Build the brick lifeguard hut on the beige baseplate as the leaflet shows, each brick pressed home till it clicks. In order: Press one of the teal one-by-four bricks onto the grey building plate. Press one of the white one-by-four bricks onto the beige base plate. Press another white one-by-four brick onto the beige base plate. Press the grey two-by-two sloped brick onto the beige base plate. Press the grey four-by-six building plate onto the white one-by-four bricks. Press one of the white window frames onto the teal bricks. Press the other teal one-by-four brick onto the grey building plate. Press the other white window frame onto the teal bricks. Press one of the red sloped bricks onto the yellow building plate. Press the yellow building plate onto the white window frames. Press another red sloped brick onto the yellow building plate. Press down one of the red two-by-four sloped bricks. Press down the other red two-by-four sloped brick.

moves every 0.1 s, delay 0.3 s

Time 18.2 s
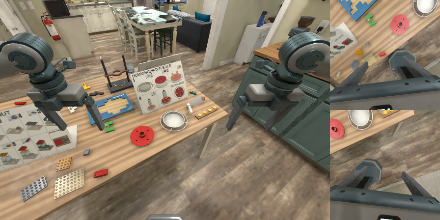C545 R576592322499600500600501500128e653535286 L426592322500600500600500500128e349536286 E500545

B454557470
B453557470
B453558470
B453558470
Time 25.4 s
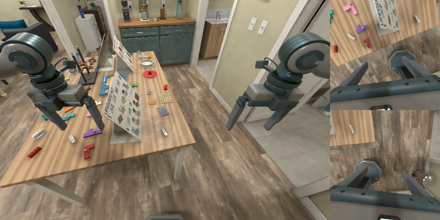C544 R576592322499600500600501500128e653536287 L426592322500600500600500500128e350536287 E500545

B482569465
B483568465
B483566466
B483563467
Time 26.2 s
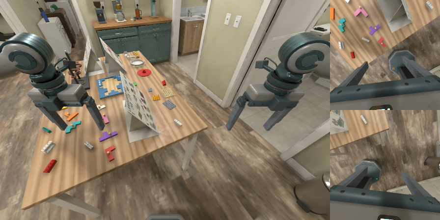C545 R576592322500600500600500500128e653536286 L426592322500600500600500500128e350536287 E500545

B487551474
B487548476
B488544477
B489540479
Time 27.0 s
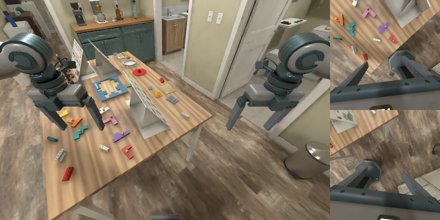C545 R576592322500600500600500500128e652535285 L426592322500600500600500500128e349536287 E500545

B494521489
B495517491
B496513493
B497509495
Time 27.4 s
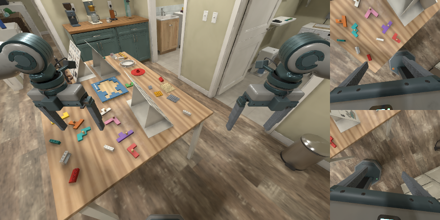C545 R576592322500600500600500500128e653535286 L426592322500600500600500500128e350536287 E500545

B498505497
hold
hold
hold
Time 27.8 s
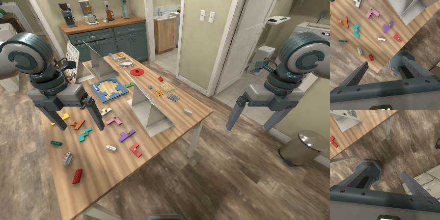C545 R576592322500600500600500500128e653535286 L426592322500600500600500500128e350536287 E500545

hold
hold
hold
L493503501500494500500
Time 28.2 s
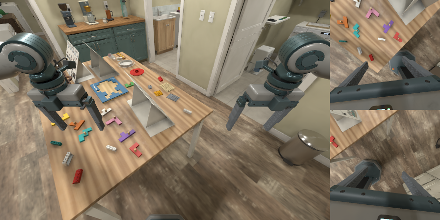C545 R576592322500600500600500500128e653535286 L426592322500600500600500500128e349536286 E500545

L485507504500487500494
L474513508500478500500
L466517510500471500497
L460519512500466500500
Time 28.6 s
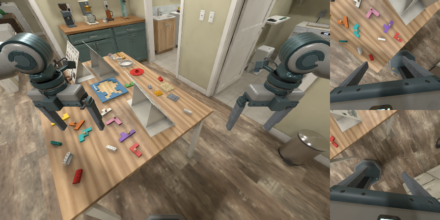C545 R576592322500600500600500500128e653535286 L426592322500600500600500501128e349536286 E500545

L457520513501464500496
L457521513501463500500
L457521513501463501496
L457522513500463501500
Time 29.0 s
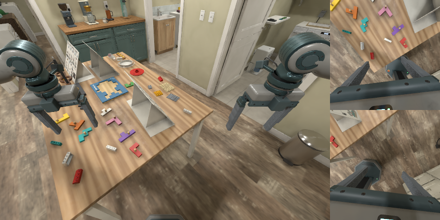C545 R576592322499600500600501500128e653535286 L416597325500600499596500530119e345540279 E500545

L456521513500463501496e492507480
L456522514500463500500e493504481
L456521514501463500497e494504483
L456521514501462501500
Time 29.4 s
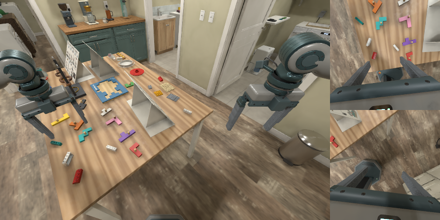C545 R576592322499600500600501500128e653535286 L402605330500600500575500566111e341544271 E500545

L457521513501462501496
L457521513501463501500
L457521513500463500496
L457521513500463500500
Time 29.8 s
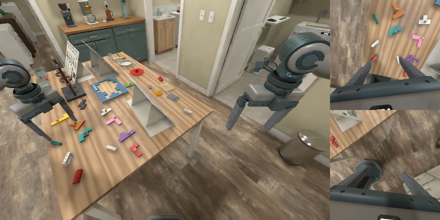C545 R576592322500600500600500500128e653535286 L390611334501600500546500589104e339546265 E500545

L457521514500463501496
L457521513501463501500
L457521514501463501496
L456521513501463501500
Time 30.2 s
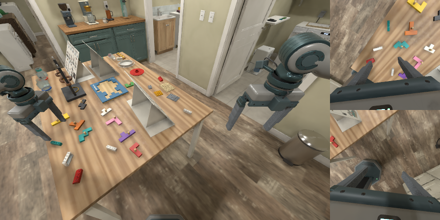C545 R576592322500600500600500500128e653535286 L374619339501600499500501600096e338548262 E500545

L456521514501463501497
L457521513500463501500
L457521514500463501496
L458521514500463501500e505504515
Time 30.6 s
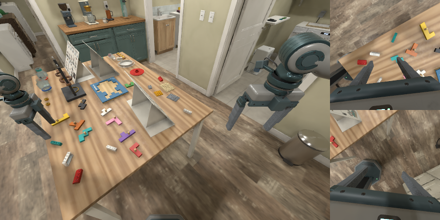C545 R576592322500600500600500500128e653535286 L360626344501600500460501591088e338550262 E500545

L458523514501463501497e505503515
L461530512501463501500
L466537511501466501500
L477545507501472501500
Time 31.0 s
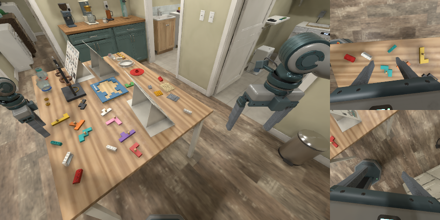C545 R576592322500600500600500500128e653536286 L346634349501600499426501567081e339552265 E500545

L487549504501478501500
L495545501501485501500
L499536499501490501500
L501522499
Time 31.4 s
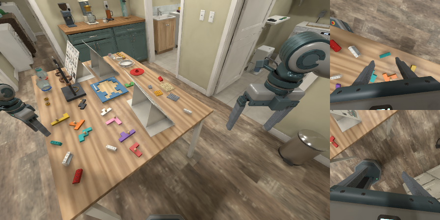C545 R576592322500600500600500500128e653535286 L334645352501600499406501534078e341554271 E500545

L501510499
L501502499500499500500
hold
hold
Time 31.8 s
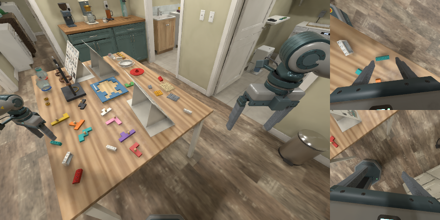C545 R576592322500600500600500500128e653535286 L333658353500600500402500520078e343559274 E500545

hold
hold
hold
hold
hold
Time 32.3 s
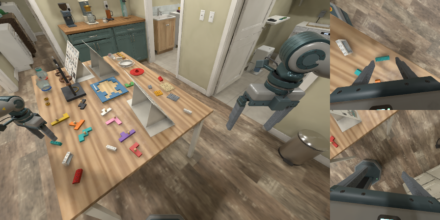C545 R576592322500600500600500500128e653535286 L333659353500600500402500519078e343559274 E500545

hold
L501498500
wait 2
L504507499
L507515500
L509524500
L509528500
L506528499
L504525499
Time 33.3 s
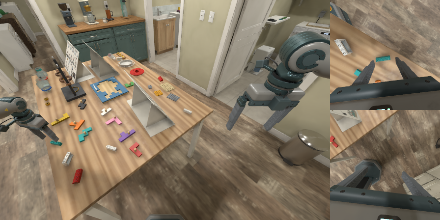C545 R576592322500600500600500500128e653535286 L334661353500600500402500519078e344560275 E500545

L502516499
hold
hold
L501499499501500500460
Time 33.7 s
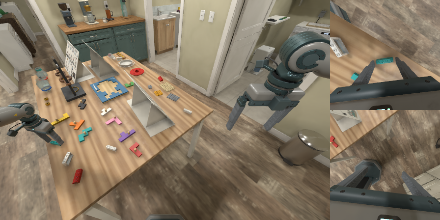C545 R576592322500600500600500500128e653535286 L336671353500600500402500519078e345564277 E500545

L500499499501500500460
L500499499500500500460
L500499499500500500490
L501499499500500500490
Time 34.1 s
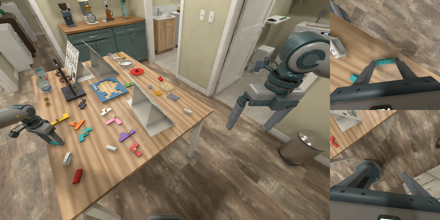C545 R576592322500600500600500500128e653535286 L336672353500600500402500519063e346565278 E500545

L501499499500500500490
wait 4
L501490499
L501478499
L500461499
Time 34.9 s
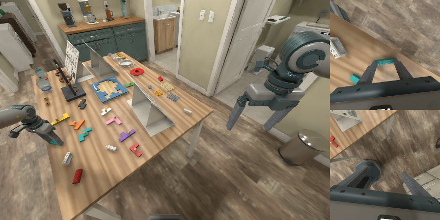C545 R576592322500600500600500500128e653535286 L336672353500600500402500519062e346565278 E500545

L501447499
L506437497500502500500e491475485
L512433495500504500500e491474483
L523436492500509500500e492477484
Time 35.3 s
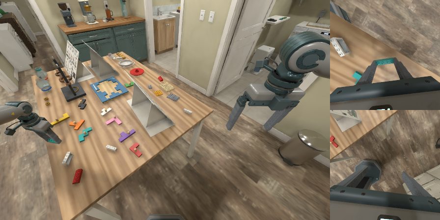C545 R576592322500600500600500500128e653535286 L336667353500600500402500519062e345563276 E500545

L534441488499514500500
L544449484499518500500
L552456481499521500500
L557461479499523500500
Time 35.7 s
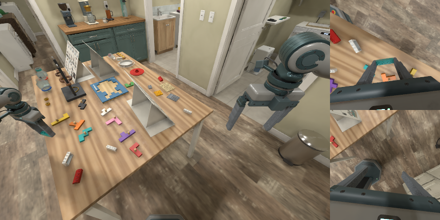C545 R576592322500600500600500500128e653535286 L339647352500600501403500523062e341555270 E500545

L560464478499524499500
L560465478499525499500
L560465478499525499500
L560465479499525499500
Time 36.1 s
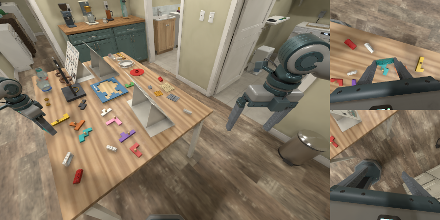C545 R576593322500600500600500500128e653536286 L357631346499600501412499547062e339551264 E500545

L561465479499525499500e504490509
L561465479499525499500e505487514
L561465478499525500500e505488517
L561465478499525500500e508489523
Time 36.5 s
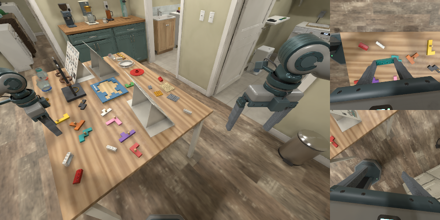C545 R576593322500600500600500500128e653536286 L375620340499600501428499569062e338549263 E500545

L561465478499524500500e510488527
L561465478499524499500e513486531
L561466478499524499500e515482533
L559466479499525499500
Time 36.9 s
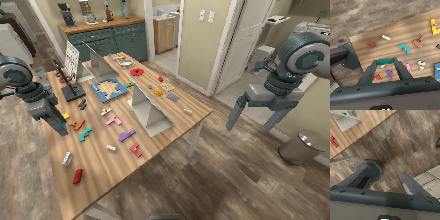C545 R576592322500600500600500500128e653535286 L392610334499600501446499584062e340545267 E500545

L557467480499524499500
L550471482499521500500
L540477485499516500500
L526486490499510499500
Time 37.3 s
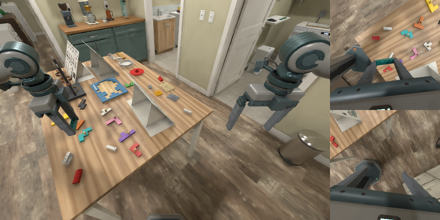C545 R576592322500600500600500500128e653535286 L414597327500600501474499597062e344539276 E500545

hold
hold
hold
hold
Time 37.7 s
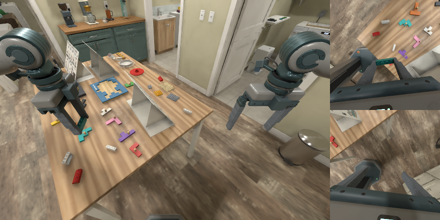C545 R576592322500600500600500500128e653535286 L425590323499600501490499600062e349534286 E500545

hold
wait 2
B499501506
B498504517
L499499498 B497507530
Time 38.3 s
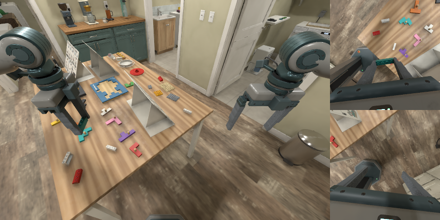C545 R576592322500600500600500500128e653535286 L426590323500600500492500600062e350534287 E500545

B496510541
B495512551
B493514560
B492516567
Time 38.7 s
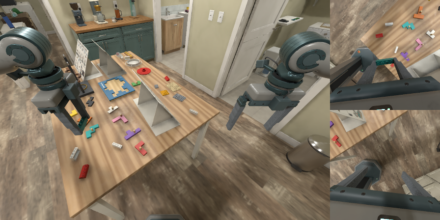C545 R576592322499600500600501500128e652535286 L426590323500600500492500600062e349534287 E500545

B492517572
B492517575
B491518577
B491518577
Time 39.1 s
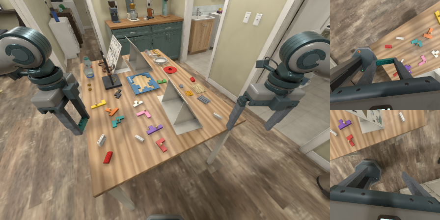C545 R576592322499600500600501500128e656535282 L426590322500600500492500600062e353534291 E500545

B492517574
B492515568
B493514562
B494512554
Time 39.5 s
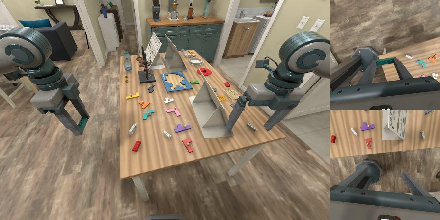C545 R576592322500600500600500500128e653535286 L426590322500600500492500600062e350534286 E500545

L502499499500500501500 B496510543
B497508532
B498505521
hold
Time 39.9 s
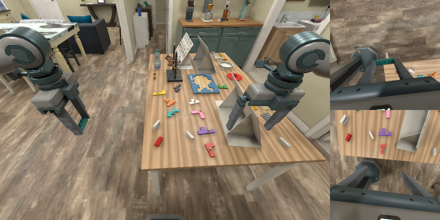C545 R576591322500600500600500500128e655535284 L427590323501600500492500600062e352534289 E500545

hold
L502498499
hold
hold
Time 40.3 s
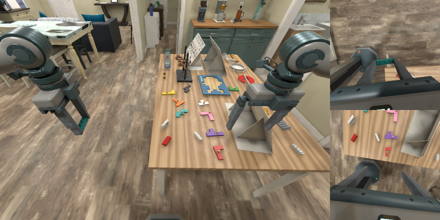C545 R576591322500600500600500500128e654535287 L427590323500600500492500600062e351534287 E500545

hold
hold
hold
hold
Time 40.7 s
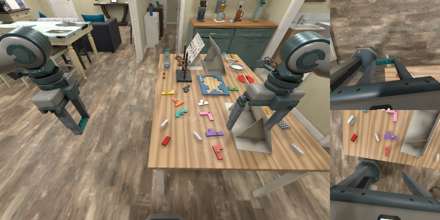C545 R576592322499600500600501500128e653535286 L426590323500600500492500600062e350534287 E500545

R497507506500504500496
R492516514500509500488
R486528526500515500500
R481537535500520500491
R478545541500523500500
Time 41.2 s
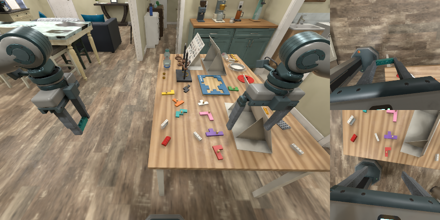C545 R576592322499600500600501499124e653535287 L426590323500600500492500600062e350534287 E500545

R476548544501525500492
R476550545501526500500e470520538
R476550546501527500491
R476550546501527500500
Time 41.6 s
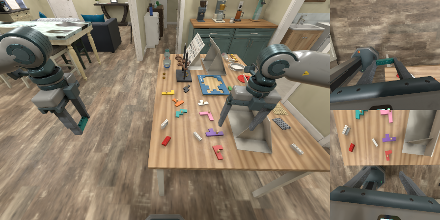C545 R571603332500600499598500480107e647540296 L426590323500600500492500600062e350534287 E500545

R476551546501527500492
R476551545501526500500
R477552544502526500496
R480554537502524500500
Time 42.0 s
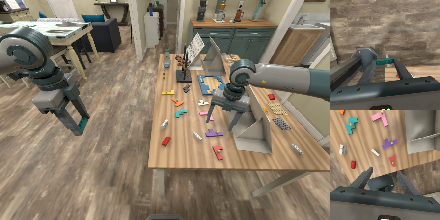C545 R563619347500600499588500452090e638547308 L426590323500600500492500600062e350534287 E500545

R485557529502522500500e471532519
R491559518501519500500e480531511
R496558509501515500500e485531506
R499551503501512500500e490528502
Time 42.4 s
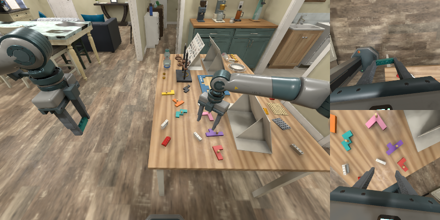C545 R555637361500600499570499429078e627556317 L426590322500600500492500600062e350534287 E500545

R500540501501509500500
R500525500
hold
hold
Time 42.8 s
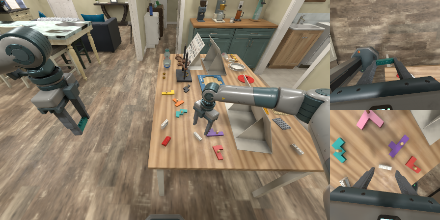C545 R553655366500600499556499417078e621566320 L426590322500600500492500600062e350534287 E500545

hold
hold
hold
hold
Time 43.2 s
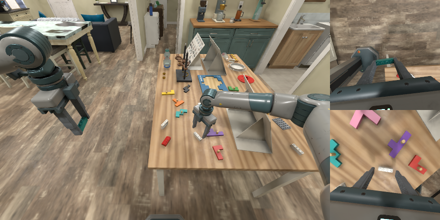C545 R553661366500600499552499415078e620569320 L426590322500600500492500600062e350534287 E500545

hold
R500505498
R500512496501501500500
R500519496
R500523496
R500522498
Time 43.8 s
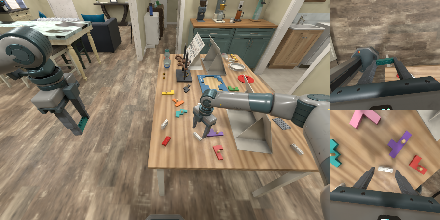C545 R553662366500600500552500415078e620569320 L426590322500600500492500600062e350534287 E500545

R500520498
R500513499
hold
hold
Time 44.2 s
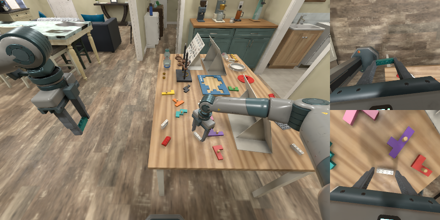C545 R553669365500600500551500414078e619573319 L426590322500600500492500600062e350534287 E500545

R501500499500500500460
R501499499500500500460
R500499499500500500460
R500499499500500501490
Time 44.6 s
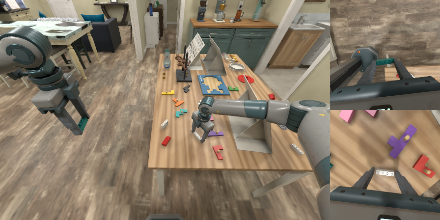C545 R553672365500600500551500414078e618575319 L426590322500600500492500600062e350534287 E500545

R500499499500500501490
R501499499500500500490
hold
hold
hold
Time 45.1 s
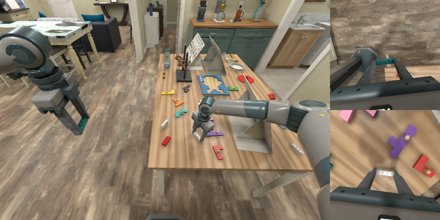C545 R553672365500600500551500414063e619575319 L426590322500600500492500600062e350534287 E500545

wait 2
R500490499
R500479499
R500462499
R501449498
